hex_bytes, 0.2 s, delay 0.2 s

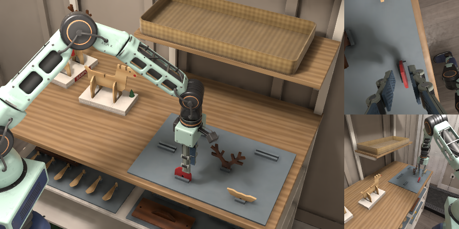R 57 1172 1086, 0 100 1, -45 0 -89, 28. Base. Camera 2085, 0 67 75, 100 0 0

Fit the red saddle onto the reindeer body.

7F87F68E3800800800CC0800800800
